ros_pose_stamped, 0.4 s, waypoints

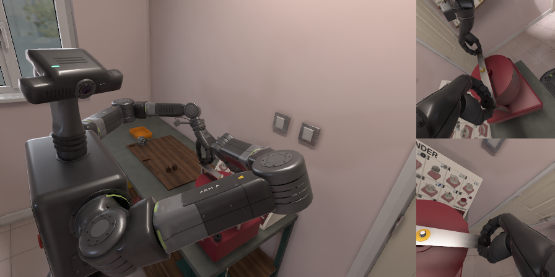R 492 -115 286, -1 0 -100, 92 -39 -1, 23, tips 16 29 124, 24 66 126, 6 68 125, -10 40 61, -21 40 55. L 491 137 287, 0 1 -100, -15 99 1, 24, tips 14 -27 124, 24 -66 126, 6 -66 125, -9 -40 59, -21 -39 54. Base. Camera -61 -550 812, 58 70 -43, 79 -60 8
right_pose: {position: {x: 0.4922, y: -0.1155, z: 0.2864}, orientation: {x: -0.833, y: -0.554, z: 0.004, w: 0.002}}
right_gripper: {position: 0.0230}
right_thumb: {thumb_x: 0.0161, thumb_y: 0.0285, thumb_z: 0.1239}
right_index: {index_x: 0.0239, index_y: 0.0655, index_z: 0.1256}
right_middle: {middle_x: 0.0059, middle_y: 0.0676, middle_z: 0.1247}
right_ring: {ring_x: -0.0098, ring_y: 0.0402, ring_z: 0.0612}
right_little: {little_x: -0.0207, little_y: 0.0397, little_z: 0.0554}
left_pose: {position: {x: 0.4914, y: 0.1374, z: 0.2868}, orientation: {x: 0.076, y: -0.997, z: -0.003, w: 0.001}}
left_gripper: {position: 0.0238}
left_thumb: {thumb_x: 0.0141, thumb_y: -0.0273, thumb_z: 0.1239}
left_index: {index_x: 0.0238, index_y: -0.0661, index_z: 0.1257}
left_middle: {middle_x: 0.0056, middle_y: -0.0661, middle_z: 0.1246}
left_ring: {ring_x: -0.0095, ring_y: -0.0396, ring_z: 0.0592}
left_little: {little_x: -0.0211, little_y: -0.0395, little_z: 0.0536}
base: {forward: 0.0000, left: 0.0000, turn_left: 0.000}

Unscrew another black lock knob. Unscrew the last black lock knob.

right_pose: {position: {x: 0.4931, y: -0.1150, z: 0.2862}, orientation: {x: -0.595, y: -0.804, z: -0.001, w: 0.003}}
right_gripper: {position: 0.0082}
right_thumb: {thumb_x: 0.0168, thumb_y: 0.0491, thumb_z: 0.1172}
right_index: {index_x: 0.0222, index_y: 0.0528, index_z: 0.1215}
right_middle: {middle_x: 0.0055, middle_y: 0.0592, middle_z: 0.1215}
right_ring: {ring_x: -0.0098, ring_y: 0.0406, ring_z: 0.0579}
right_little: {little_x: -0.0211, little_y: 0.0404, little_z: 0.0522}
left_pose: {position: {x: 0.4923, y: 0.1371, z: 0.2877}, orientation: {x: 0.407, y: -0.913, z: 0.001, w: -0.003}}
left_gripper: {position: 0.0098}
left_thumb: {thumb_x: 0.0177, thumb_y: -0.0465, thumb_z: 0.1180}
left_index: {index_x: 0.0222, index_y: -0.0535, index_z: 0.1218}
left_middle: {middle_x: 0.0056, middle_y: -0.0571, middle_z: 0.1211}
left_ring: {ring_x: -0.0095, ring_y: -0.0406, ring_z: 0.0577}
left_little: {little_x: -0.0212, little_y: -0.0409, little_z: 0.0516}
base: {forward: 0.0002, left: -0.0003, turn_left: 0.000}
